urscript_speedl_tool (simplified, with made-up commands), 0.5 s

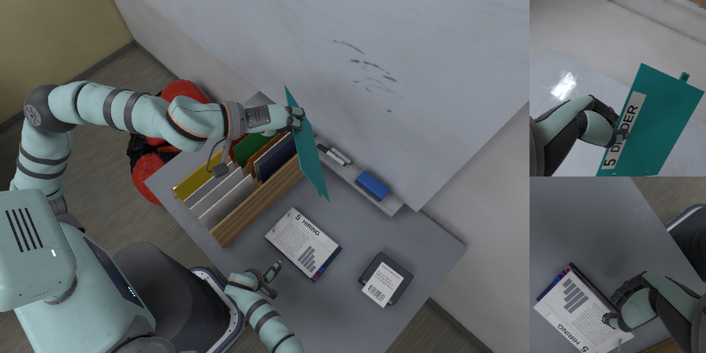R -35 1048 207, 64 34 69, -24 94 -25, 21, tips 13 23 105, 18 56 106, 3 56 105. L 18 500 355, 49 80 34, -85 53 -2, 0, tips 13 -35 104, 18 -45 105, 3 -44 104. Base. Camera 1872, -7 89 45, 100 8 0

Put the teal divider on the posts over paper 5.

right: speedl(in_tool([-0.003, -0.125, 0.015, 0.69, 0.18, -0.01]), a=5)
right: rq_move(187)
right: set_thumb([0.000, 0.000, 0.000])
right: set_index([0.000, 0.000, 0.000])
right: set_middle([0.000, 0.000, 0.000])
left: speedl(in_tool([0.000, 0.000, 0.000, 0.00, 0.00, 0.00]), a=5)
left: rq_move(255)
left: set_thumb([-0.003, 0.002, 0.000])
left: set_index([0.000, 0.000, 0.000])
left: set_middle([0.000, -0.001, 0.002])
set_base([0.000, 0.000, 0.000])
